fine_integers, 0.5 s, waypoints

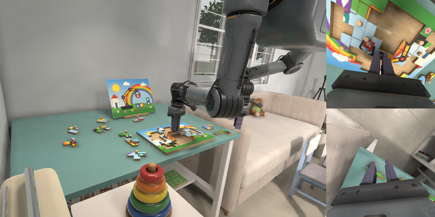R 290 -135 72, 0 0 -100, -81 59 0, 28. L 409 189 44, 0 0 -100, -43 90 0, 11. Base. Camera -358 683 408, 85 -46 -27, -45 -89 8
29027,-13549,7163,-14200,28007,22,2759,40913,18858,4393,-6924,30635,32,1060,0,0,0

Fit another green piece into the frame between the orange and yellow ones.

29025,-13558,7164,-14200,28008,21,2759,40945,18947,3232,-6922,30632,29,0,-5,6,0
